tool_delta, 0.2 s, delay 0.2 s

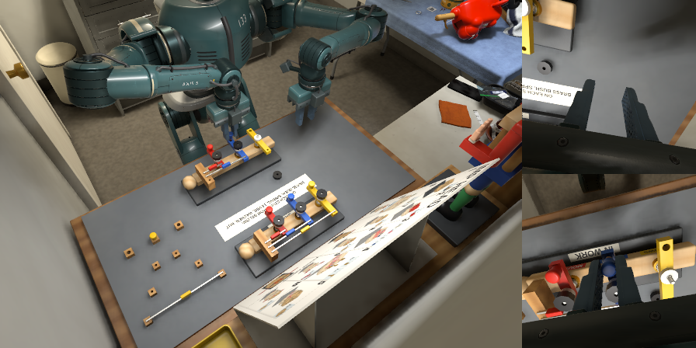R -75 722 678, 0 100 0, 82 0 57, 16. L 142 681 705, 1 100 0, 82 0 57, 33. Base. Camera 1699, 2 80 59, 100 -2 0

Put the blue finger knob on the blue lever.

R500500510500500500484 L500500500 B500500500
